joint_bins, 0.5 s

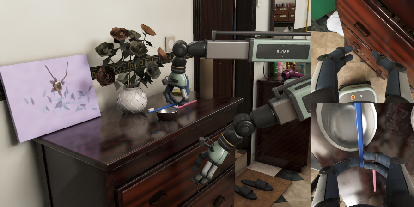R joints 8 93 142 -6 -87 42, 630 -276 987, 10 -12 -99, 63 -76 15, 5, tips 0 -12 129, 12 10 130, -12 10 130. L joints -13 65 35 7 -26 95, 603 31 819, 61 -19 -77, -10 -98 17, 45, tips 0 32 145, 12 -30 147, -12 -30 147. Torso joints 686. Camera 793 1023 1360, -6 -96 -27, -100 7 -5

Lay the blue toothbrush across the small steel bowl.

127 136 124 128 120 129 50 128 113 133 128 143 132 128 142 131 128 128 128 128 128 128 92 128 128 128 128 128 128 128 128 128 128
